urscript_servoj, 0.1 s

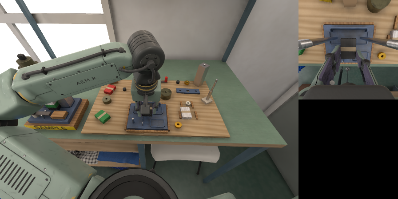R joints -54 104 58 138 -115 -97 -70, 515 -103 86, 15 -5 -99, -33 -95 0, 39. Torso joints 605. Base. Head -17 47. Camera 232 -24 455, 65 -20 -73, -30 -95 0
servoj([-0.9434, 1.8230, 1.0125, 2.4006, -2.0065, -1.6849, -1.2256])
rq_move(172)
set_torso([0.605])
set_base([0.000, 0.000, 0.0000])
set_head([-0.3034, 0.8165])

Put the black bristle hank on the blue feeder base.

servoj([-0.9336, 1.8180, 1.0356, 2.3957, -1.9851, -1.6778, -1.2241])
rq_move(179)
